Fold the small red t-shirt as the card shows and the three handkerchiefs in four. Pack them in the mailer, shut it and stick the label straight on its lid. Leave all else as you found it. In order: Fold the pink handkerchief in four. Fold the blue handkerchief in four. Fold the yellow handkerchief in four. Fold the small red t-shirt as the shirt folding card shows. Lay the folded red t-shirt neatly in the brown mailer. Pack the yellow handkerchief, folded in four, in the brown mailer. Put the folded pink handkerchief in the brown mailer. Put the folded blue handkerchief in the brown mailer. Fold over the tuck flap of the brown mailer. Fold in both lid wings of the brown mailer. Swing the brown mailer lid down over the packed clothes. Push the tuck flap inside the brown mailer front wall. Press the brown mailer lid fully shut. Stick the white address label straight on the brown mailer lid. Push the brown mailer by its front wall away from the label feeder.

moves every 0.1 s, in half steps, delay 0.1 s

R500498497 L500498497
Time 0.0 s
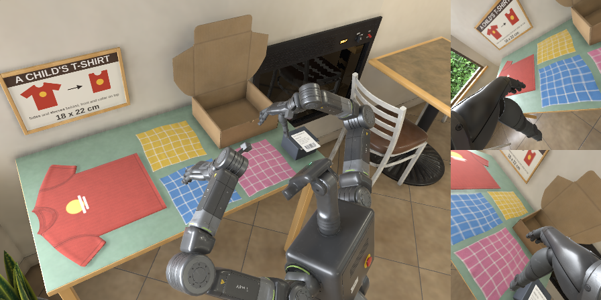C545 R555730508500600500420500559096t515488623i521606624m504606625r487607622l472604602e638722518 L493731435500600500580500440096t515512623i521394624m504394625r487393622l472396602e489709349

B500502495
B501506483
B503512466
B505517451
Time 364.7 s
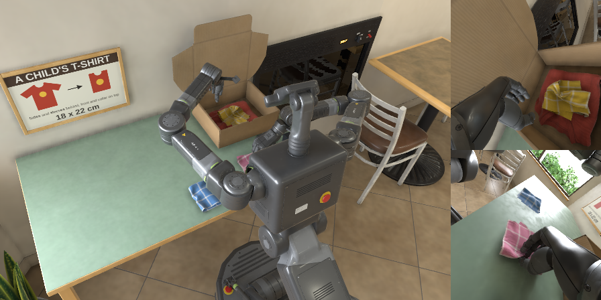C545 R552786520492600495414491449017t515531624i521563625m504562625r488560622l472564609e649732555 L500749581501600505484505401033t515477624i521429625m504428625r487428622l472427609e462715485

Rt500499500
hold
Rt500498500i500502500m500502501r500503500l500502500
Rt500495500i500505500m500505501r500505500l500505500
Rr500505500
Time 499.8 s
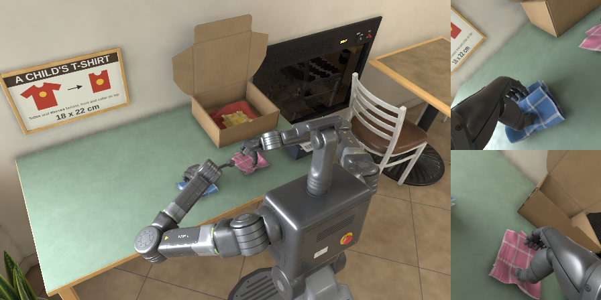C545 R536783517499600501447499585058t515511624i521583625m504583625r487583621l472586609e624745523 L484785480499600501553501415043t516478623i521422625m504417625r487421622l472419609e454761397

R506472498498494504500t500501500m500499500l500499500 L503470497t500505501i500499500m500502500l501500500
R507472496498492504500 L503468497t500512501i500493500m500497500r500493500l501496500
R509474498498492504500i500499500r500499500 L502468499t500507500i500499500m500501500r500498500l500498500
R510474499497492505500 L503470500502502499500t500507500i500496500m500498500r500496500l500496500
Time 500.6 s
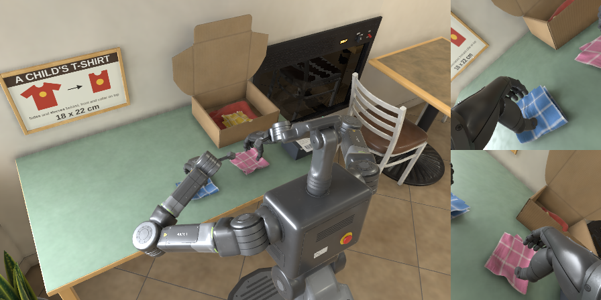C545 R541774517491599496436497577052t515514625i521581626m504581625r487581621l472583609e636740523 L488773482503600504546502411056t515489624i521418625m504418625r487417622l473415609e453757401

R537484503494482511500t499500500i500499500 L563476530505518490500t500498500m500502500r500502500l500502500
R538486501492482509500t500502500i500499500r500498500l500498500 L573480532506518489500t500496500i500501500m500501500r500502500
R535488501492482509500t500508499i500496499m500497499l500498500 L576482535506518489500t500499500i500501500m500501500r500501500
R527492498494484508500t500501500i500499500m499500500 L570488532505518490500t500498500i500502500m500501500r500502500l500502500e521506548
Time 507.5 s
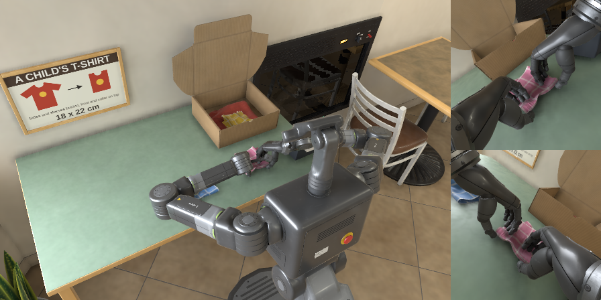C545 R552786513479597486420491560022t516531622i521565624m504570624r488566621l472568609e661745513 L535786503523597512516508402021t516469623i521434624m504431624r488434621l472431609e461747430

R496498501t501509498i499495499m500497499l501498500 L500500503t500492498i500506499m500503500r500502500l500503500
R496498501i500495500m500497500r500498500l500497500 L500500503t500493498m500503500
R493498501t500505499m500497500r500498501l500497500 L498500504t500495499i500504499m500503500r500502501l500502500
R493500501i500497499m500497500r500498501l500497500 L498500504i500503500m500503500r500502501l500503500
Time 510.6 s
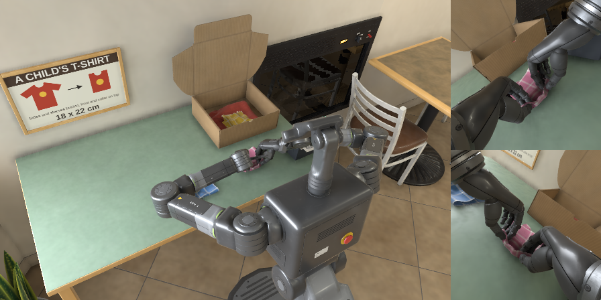C545 R550785515479597486420491560000t516542623i521557626m504557625r488552622l472554609e658746514 L535785506523597512516508402000t516458622i521443625m504444624r488448621l472446609e461746431

R498470501i500490496 L498470501
R497468500 L497466500
R496466501t501512495i500489496r500499500 L497464503
R497464503 L495464504
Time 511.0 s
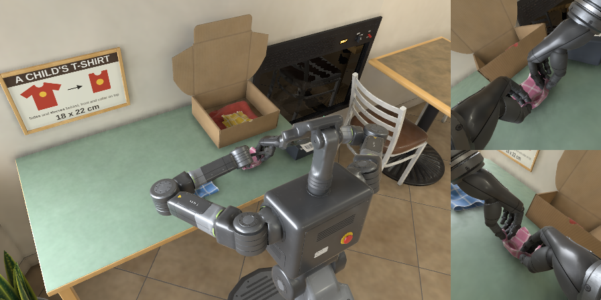C545 R550779516479597486420491560000t516542623i521557625m504556625r488552621l473553609e658743515 L534779506523597512516508402000t516458622i521443625m504444624r488448621l472446609e461743432

R497460505 L495462504
R495460507m500496498 L495460507
R492456509 L494458508
R492456509 L492454509e498468507
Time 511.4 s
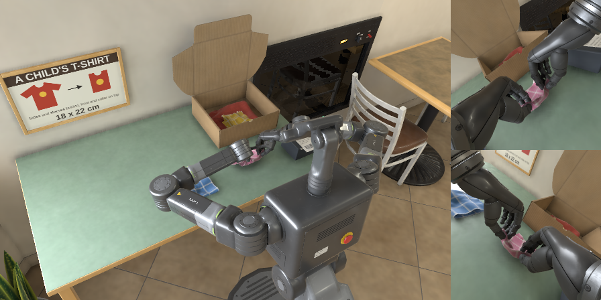C545 R549771517479597486420491560000t517542623i522557626m504556625r488551621l473553609e656740517 L533771508523597512516508402000t516458622i521443625m504444624r488448621l472446609e461738434

R492456512 L491456511
R492456512 L491456514
R491456511 L492456512
R491456511 L492456512
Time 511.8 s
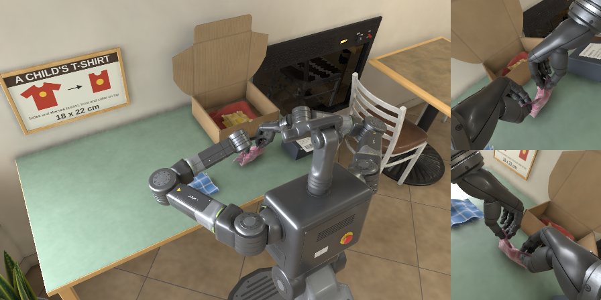C545 R547762520479597486420491560000t517542623i522557626m504556625r488551621l473553609e653737519 L531762511523597512516508402000t516458622i521443625m504444624r488448621l472446609e461732435

R492458512 L491456511
R494460511e488478508 L492460509
R492460509 L494460508
R494462508 L495462510
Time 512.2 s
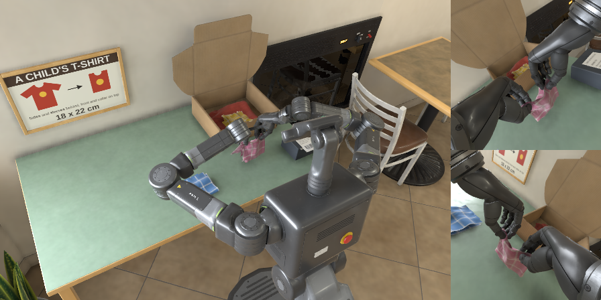C545 R545753523479597486420491560000t517542623i522557626m504556625r488551621l473553609e650732521 L530753514523597512516508402000t516458622i521443625m504444624r488448621l472446609e461728437

R497464508 L495464510
R497468508 L495468507e503478503
R495468507 L497470505
R497472505 L497472505
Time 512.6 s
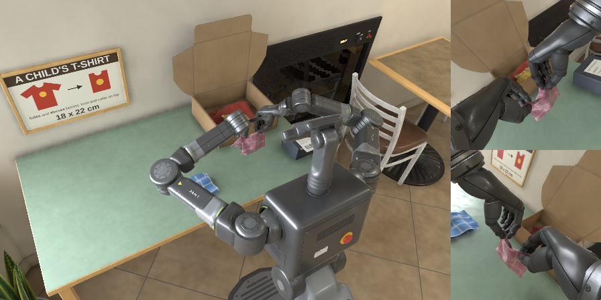C545 R544746526479597486420491560000t517542623i522557626m504556625r488551621l473553609e648729522 L529746516523597512516508402000t516458622i521443625m504444624r488448621l472446609e462723438

R498476504 L498476504
R497484503 L498482501
R499492498
hold
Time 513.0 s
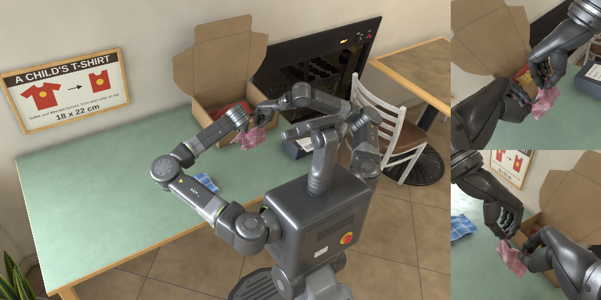C545 R544742527479597486420491560000t517542623i522557626m504556625r488551621l473553609e647728522 L529742517523597512516508402000t516458622i521443625m504444624r488448621l472446609e463721438

hold
hold
hold
hold
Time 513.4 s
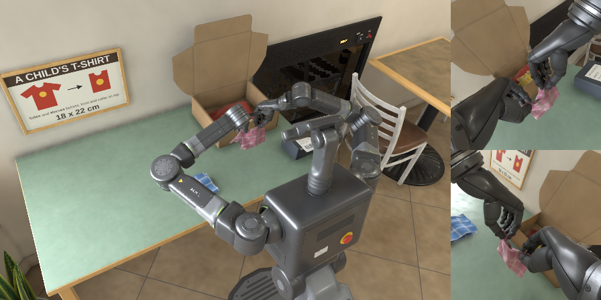C545 R544742527479597486420491560000t517542623i522557626m504556625r488551621l473553609e647728522 L529742517523597512516508402000t516458622i521443625m504444624r488448621l472446609e463721438

hold
hold
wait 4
R498486501 L498486501
R500472506501500502500 L498474507503500500500
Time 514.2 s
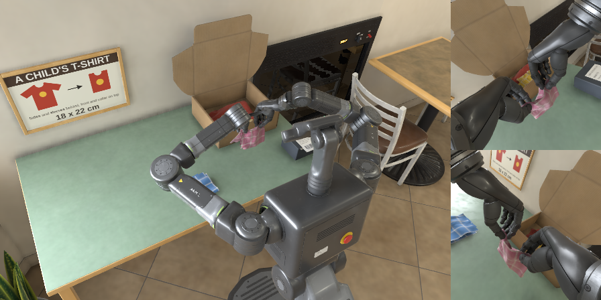C545 R544742527479597486420491560000t517542623i522557626m504556625r488551621l473553609e647728522 L528742518523597512516508402000t516458622i521443625m504444624r488448621l472446609e463721438

R498462510504500502500 L499462511504500502500
R498460515504500502500 L499458514505500503500
R496456520504500502500 L497456518505500503500
R496456522505500503500 L494458521504500502500
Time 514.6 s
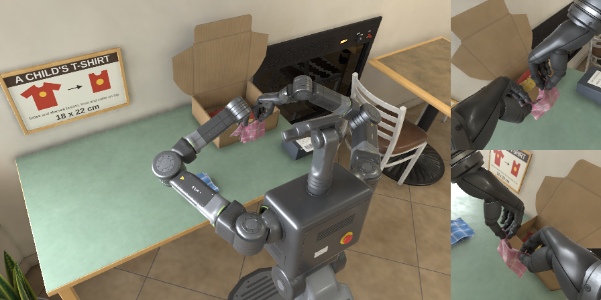C545 R544734531477597488420489560000t517542623i522557626m504556625r488551621l473553609e645725523 L528734521521597515516512402000t516458622i521443625m504444624r488448621l472446609e465717440

R493456525505500503500 L494458524505500503500
R492460528505500503500 L494460527505500503500
R492464528505502503500 L491464529505500503500
R492470528505502503500 L491470529505500503500
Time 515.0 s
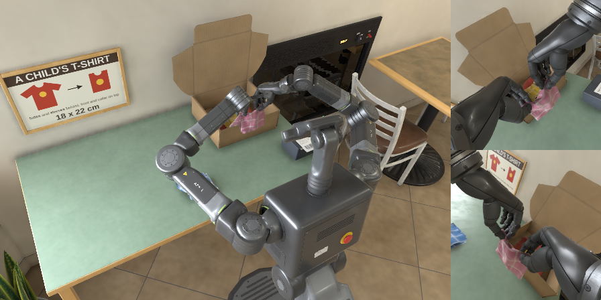C545 R542726537475596492421485559000t517542623i522557626m504556625r488551621l473553609e642722523 L527726528519596518515515402000t516458622i521443625m504444624r488448621l472446609e468713443

R491476526505500503500 L491474526505500503500
R493480522 L493480519504500502500e508488506
R496488511e496492501 L495488510e504490502
R498494501503500500500
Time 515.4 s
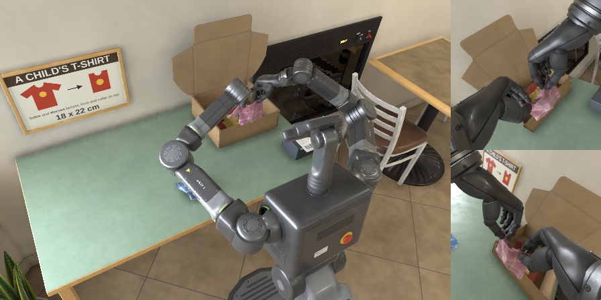C545 R541722542474596494421483559000t517542623i522557626m504556625r488551621l473553609e640720524 L525722533518596520515517403000t516458622i521443625m504444624r488448621l472446609e470710445

R499496496 L500496497503500500500
hold
hold
hold
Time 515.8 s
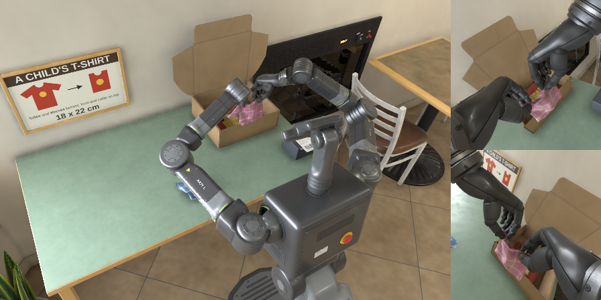C545 R541722542474596495421482559000t517542623i522557626m504556625r488551621l473553609e640720524 L525722533518596521515518403000t516458622i521443625m504444624r488448621l472446609e470710445

B502499500
B509497500
B521493501
B533489501
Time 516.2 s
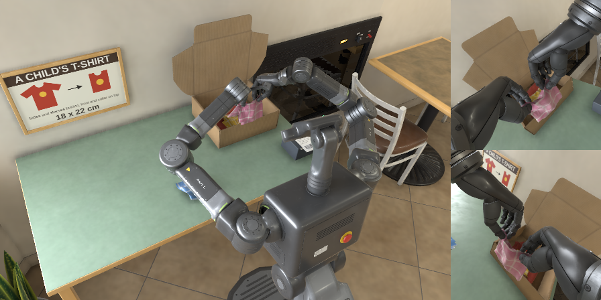C545 R540721545473596495421481559000t517542623i522557626m504556625r488551621l473553609e639720528 L524721536518596522515519403000t516458622i521443625m504444624r488448621l472446609e469711449

B543486502
B548484502
B550483502
B547484501
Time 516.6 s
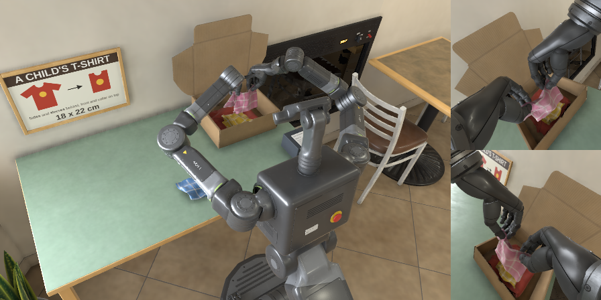C545 R534722568474596494421482558000t517542623i522557626m504556625r488551621l473553609e634720549 L519722558518596521515518403000t516458622i521443625m504444624r488448621l472446609e464711469

L502494493500500500500 B540486501
B531489501
B519494501
R499496493500500500500
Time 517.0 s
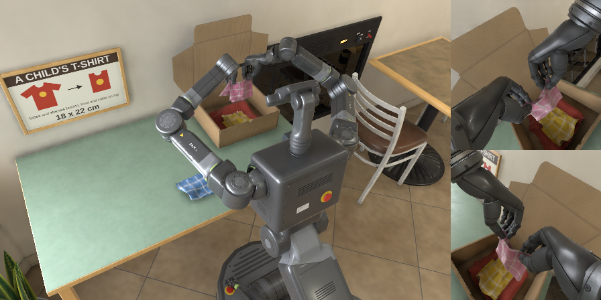C545 R531722582474596494421482558000t517542623i522557626m504556625r488551621l473553609e630720564 L515722573518596520516518403000t516458622i521443625m504444624r488448621l472446609e461710483

hold
R501494492
hold
hold
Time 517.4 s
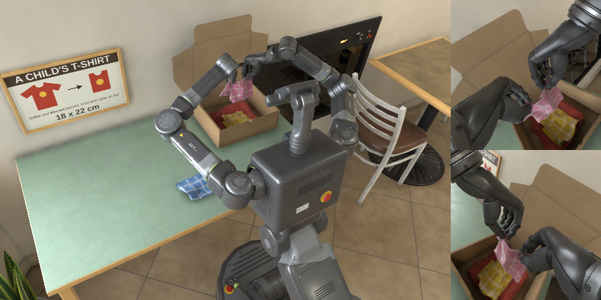C545 R531721580474596495421482558000t517542623i522557626m504556625r488551621l473553609e630720564 L516721571518596521516518403000t516458622i521443625m504444624r488448621l472446609e461710483

hold
hold
hold
hold
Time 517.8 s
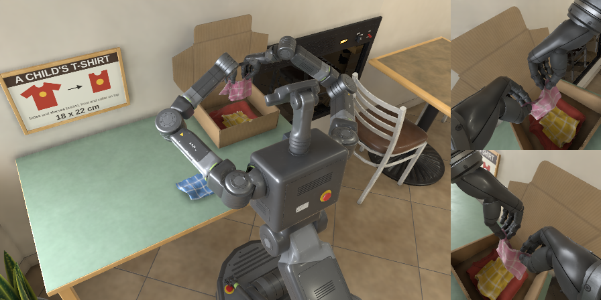C545 R531722582474596494421482558000t517542623i522557626m504556625r488551621l473553609e630720564 L515722572518596521516518403000t516458622i521443625m504444624r488448621l472446609e461710483

hold
hold
hold
hold
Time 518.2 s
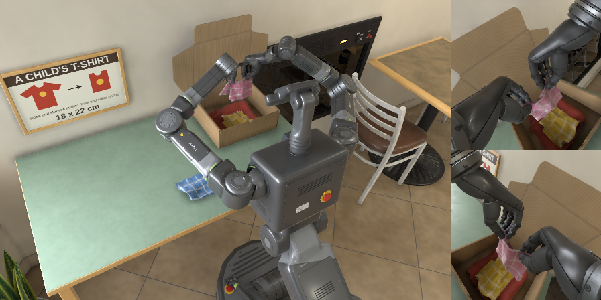C545 R531722582474596494421482558000t517542623i522557626m504556625r488551621l473553609e630720564 L515722572518596521516518403000t516458622i521443625m504444624r488448621l472446609e461710483

hold
hold
hold
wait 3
R497502503503500500500 L497502503503500500500
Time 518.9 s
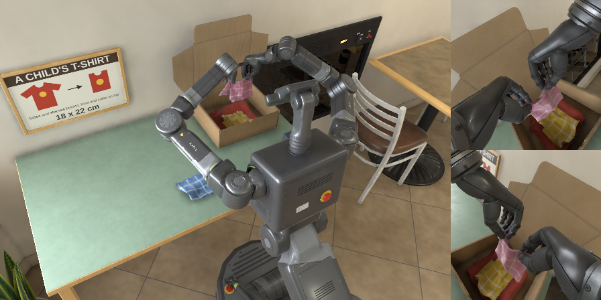C545 R531722582474596494421482558000t517542623i522557626m504556625r488551621l473553609e630720564 L515722572518596521516518403000t516458622i521443625m504444624r488448621l472446609e461710483

R494506508504500502500 L494506508504500502500
R492510512505502503500 L491510514505502503500
R492510515507502505500 L492510515505502503500
R492512515507500505500 L490512516507500505500
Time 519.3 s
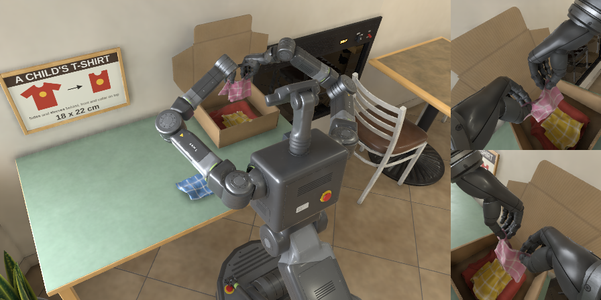C545 R529724585472596498422478558000t517542623i522557626m504556625r488551621l473553609e630722564 L514724575516596524514522403000t516458622i521443625m504444624r488448621l472446609e461712484

R490512516505500503500 L490512516507500505500
R490514516505502503500 L490514516507502505500
R489514515507502505500 L489516518508502503500
R489516518508502503500 L489516518508500503500
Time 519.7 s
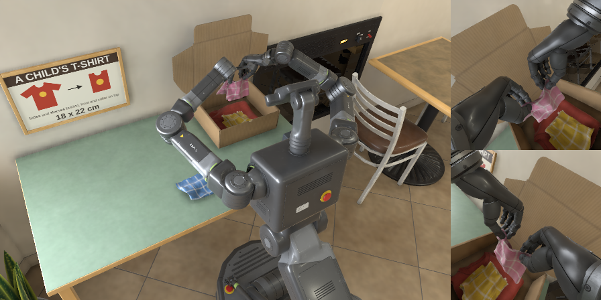C545 R527728589469595502423473558000t517542623i522557626m504556625r488551621l473553609e630725564 L512727580513595529513527405000t516458622i521443625m504444624r488448621l472446609e461715484

R487516519510502505500 L487518519507500505500
R487520519507500505500 L487518519507502505500
R489520518507500505500 L487520519508502503500
R487522519507502505500 L487522519508500503500
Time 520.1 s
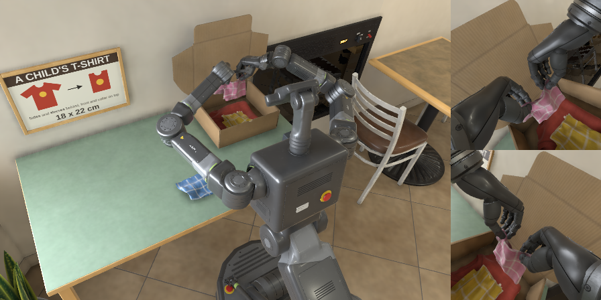C545 R525732594466594507424468556000t517542623i522557626m504556625r488551621l473553609e630728564 L509732584511594533511532406000t516458622i521443625m504444624r488448621l472446609e461719484

R486522520508502506500 L486522520507500505500
R484524522510500505500 L483526523508502506500
R483528523510500505500 L483528526510502505500
R481530524508502506500 L483530526510500505500e503516503
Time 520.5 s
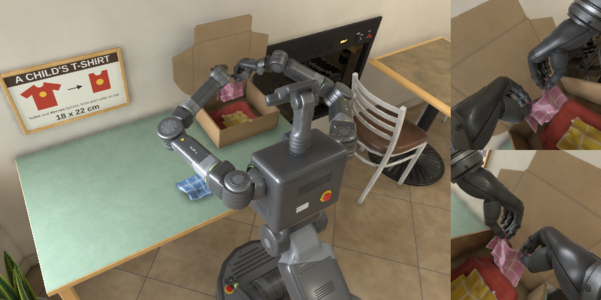C545 R521738599462592513426462555000t517542623i522557626m504556625r488551621l473553609e629732564 L506738590507592539509538408000t516458622i521443625m504444624r488448621l472446609e461723485

R483530526507502505500 L484530524507500505500
R486530523507502505500 L484528522507500505500
R487530519508502503500 L485530519508502503500
R489530512508500503500 L488528513508502503500
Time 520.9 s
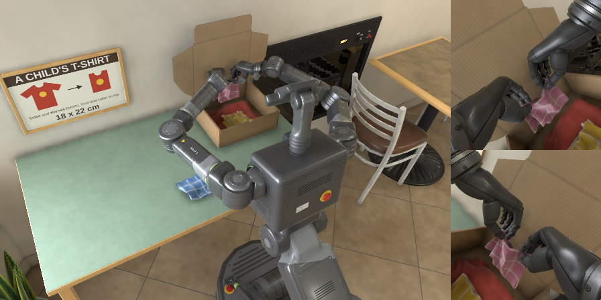C545 R518745605460590518428456554000t517542623i522557626m504556625r488551621l473553609e627736564 L502745596505590543507543410000t516458622i521443625m504444624r488448621l472446609e462727486

R492528507505500503500 L492528507505500503500
R500528497e506512498 L500528497
R505524488503500503500e513510497 L506526489503500500500
R510522481 L510524481
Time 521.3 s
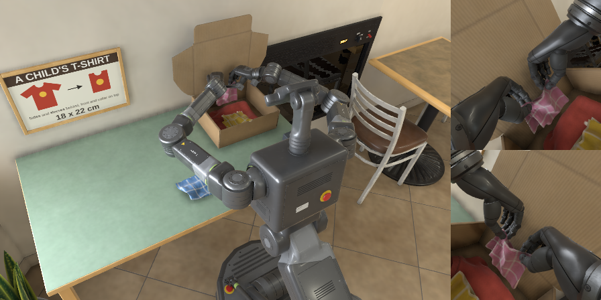C545 R518751606458588521429453552000t517542623i522557626m504556625r488551621l473553609e629740563 L502751597503589546506545411000t516458622i521443625m504444624r488448621l472446609e462732485

R513522475 L513522475501500502500
R513520475 L512520474501500502500
R512522474503500500500 L512520474
R515518474 L513520473501500502500
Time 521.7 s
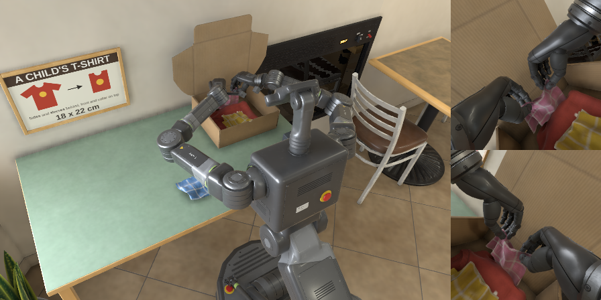C545 R520756601457588522429452552000t517542623i522557626m504556625r488551621l473553609e633743561 L505756592503588547506546412000t516458622i521444625m504444624r488448621l472446609e460736483

R515516471 L516518473
R515516471 L516516473
R513516473 L513516473e494510490
R513516473 L513514473e494510490
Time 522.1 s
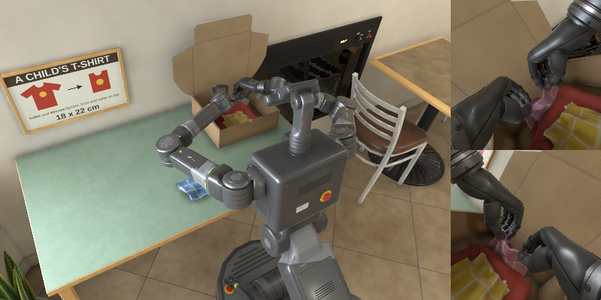C545 R524761595457588522429452552000t517542623i522557626m504556625r488551621l473553609e638745559 L508760586502588547506547412000t516458622i521444625m504444624r488448621l472446609e459739480

R515514474501500502500 L515514474501500502500e496514490
R513514475 L513516475e498516491
R512514477 L512516477e498514491
R510516478 L510516478502500499500e496516493
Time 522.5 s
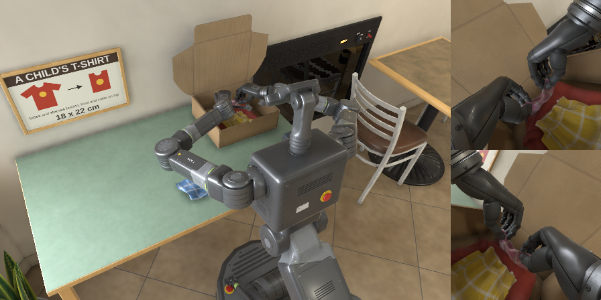C545 R527764591457587523429451551000t517542623i522557626m504556625r488551621l473553609e642747557 L511764581501588548505548412000t516458622i521443625m504444624r488448621l472446609e458743478

R511514480503500500500 L511514480e498514494
R510514478 L511514480501500502500
R510512481 L510512481
R508512482 L508512482
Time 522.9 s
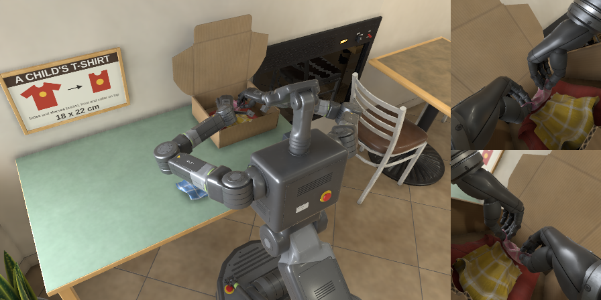C545 R529768587456587524429451551000t517542623i522557626m504556625r488551621l473553609e645750555 L513767578501587549505549413000t516458622i521444625m504444624r488448621l472446609e457746477

R507510483501500502500 L508510485
R507508486 L507508486
R505506488 L507508486503500500500
R505506488 L505506488
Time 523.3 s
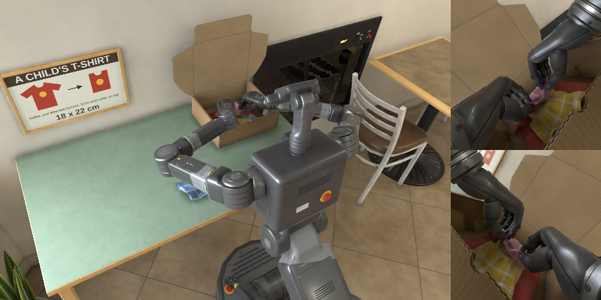C545 R530770584456586524430450551000t517542622i522557626m504556625r488551621l473553609e647751554 L515770575501587549505549413000t516458622i521444625m504444624r488448621l472446609e457748476

R504506489 L504506489
R505504490503500500500 L504506489
R505504490 L504506489
R503504492 L503502492501500502500
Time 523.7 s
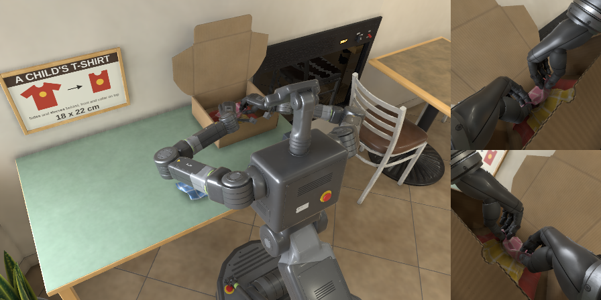C545 R532772583456586525430449550000t517542622i522557626m504556625r488551621l473553609e648752553 L516772573501587550505550413000t516458622i521444625m504444624r488448621l472446609e457750475

R501504492 L503502492
R501502492 L503502492
R502502493501500502500 L502502493
hold
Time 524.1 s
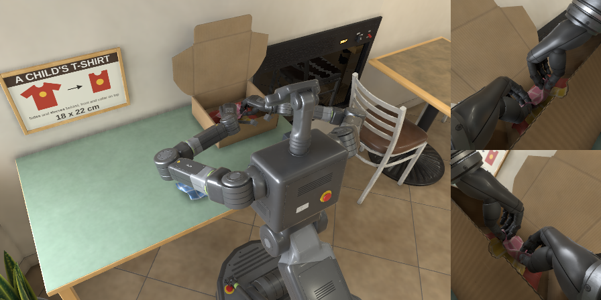C545 R532773581455586526430449550000t517542622i522557626m504556625r488551621l473553609e649753552 L517772572500587550505550414000t516458622i521444625m504444624r488448621l472446609e457751474

hold
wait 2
R497496497t500510497i498491497m500497499r500501500 L500496500t500492497i500507498m500502500r500499500l500499500
R496494498t499503499i499495498m500500499r500504500l499504500 L500494503t500499500i500502499m500499501r500496501l500496500
R496494501t498490501i499505499m500507500r500511500l500508500 L498494504t499510502i500494500m500493501r500489501l500491500
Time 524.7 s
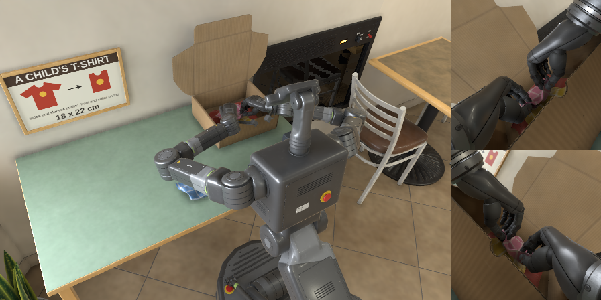C545 R532772581455586526430448550000t516542623i521557626m504556625r488552621l473554609e649753552 L517772573500587550505550414000t516458622i521444625m504444625r488446621l472445609e458751475

R494494502t499493501i500502499m500503500r500508500l499507500 L498494504t499509502i500496500m500496500r500493500l500493500
R496492501t499487502i500508501m500507501r500509500l500509500 L498492501t499513502i500491501m500492501r500492499l500492500
R499490498t500491501i500507501m500505501r500507500l500508500 L499490498r500494500l500493500
Rt500494500m500505500 Lm500496500
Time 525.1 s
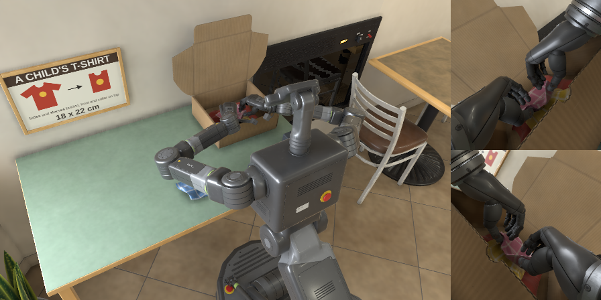C545 R531771582455586526430448550019t515530624i521564626m504564626r488564621l472565609e648753553 L516771573500587550505550414020t515471624i521436625m504435626r488436621l472434609e458750475

Rt500498500i500502500 Lr500498500
hold
hold
R502482496496500498500 L499482496499500498500
R503466495493500495500 L499466493495500497500
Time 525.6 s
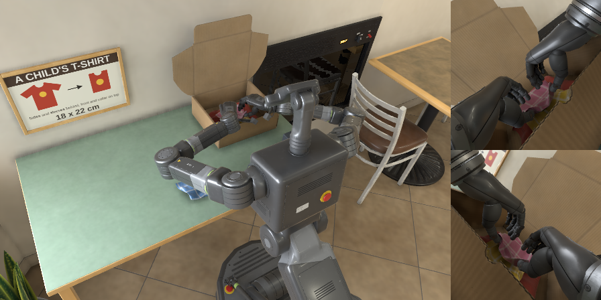C545 R531771582455586525430449550023t515528624i521566626m504566625r488566621l472568609e648752553 L516771573500587550505550413023t515472625i521434626m504434625r488434621l472432609e458749475

R505456496492500494500 L499456493492500494500e494462508
R504458499489500494500 L496458493489500494500
R504460505486500491500 L492460494486500493500
R504464507485498489500m500499500 L490464495484498490500t500499500
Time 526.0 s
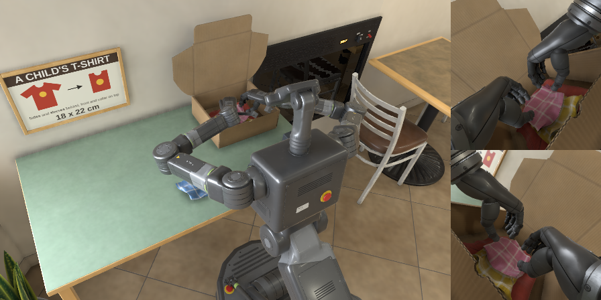C545 R532763582459589519428456554023t515528624i521566626m504566625r488566621l472568609e647745556 L516762572504590544507544410023t515472625i521434626m504434625r488434621l472432609e456741477

R505464509482498489500 L486466496482498489500
R506464513481498487500e485462516 L483466496480498489500
R506468519481498487500 L481468493480498489500
R504470523481498487500t500501500i500499500r500499500 L479470494481498490500i500501500m500501500r500501500l500501500
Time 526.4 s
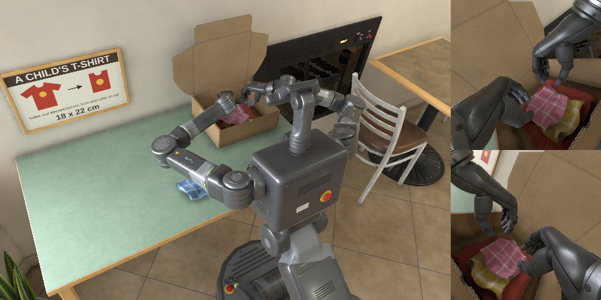C545 R534756584467594506424470557023t515528624i521566626m504565625r488566621l472568609e643738559 L513756571511594531511530405022t515472625i521434626m504434625r488434621l472432609e456735478

R504474526481498487500 L475474495482498489500
R504478526482500489500 L473480497482498489500
R504484529485500489500 L472484495484498490500
R502488527486498491500 L476488497485498492500e499482498
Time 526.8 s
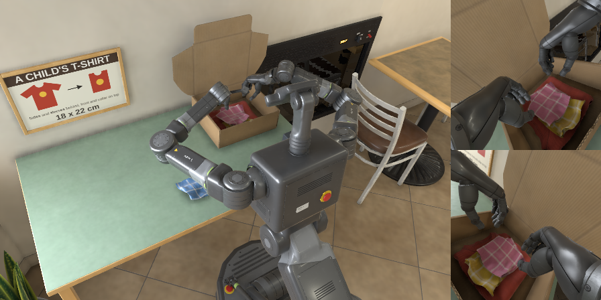C545 R535752590476597492421485560022t515528624i521565626m504565625r488565621l472568609e638734562 L508752570518597518514515402021t515472625i521435626m504435625r488435621l472432609e455731478

R503492524488498492500 L477492498486498493500
R501494520491500492500 L480494499490500495500
R499498511 L487498498495500497500
R498498501499500498500
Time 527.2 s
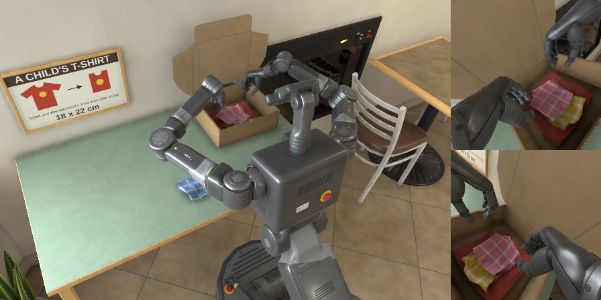C545 R536750595481597484420495560022t515529624i521565626m504565625r488565621l472568609e633732563 L504750570523597509515506401021t515472625i521435626m504435625r488435621l472432609e455728478

hold
hold
R492504494i500499500r500499500l500498500 L498494494500502500500
R485510489t500505499i500497499m500499500r500498500l500497500 L492490491500504500500
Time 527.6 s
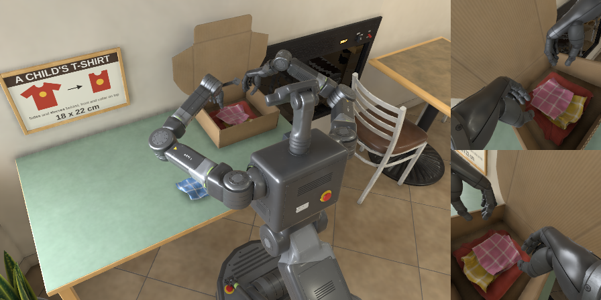C545 R536751595482597484420495560022t515529624i521565626m504565625r488565621l472568609e633732563 L504750570523597509516505401021t515472625i521435626m504435625r488435621l472432609e455728477

R478516484500502497500t500502500i500498500m500498500 L488488489500506500500
R476518484t500504499i500498499m500499499r500497500l500497500 L487488488502506499500
R473522484500502497500t501508498i500495499m500498499 L485488486502506499500
R473524484500502497500t500503500i500496500m500496500r500496500l500497500 L485488486500508500500
